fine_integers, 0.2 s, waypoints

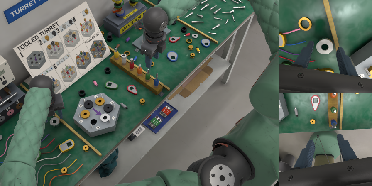R 561 27 230, 0 0 -100, 28 -96 0, 49. L 709 433 56, 0 0 -100, -40 -92 0, 49. Base. Camera -23 643 1198, 42 -40 -82, -67 -74 2
56149,2660,23032,31076,4459,-53,4864,70888,43250,5586,-30705,6417,12,4949,0,0,0

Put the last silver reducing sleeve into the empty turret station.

56129,2662,23044,31076,4458,-51,4864,70917,43257,4491,-30706,6421,9,4949,-2,3,-4
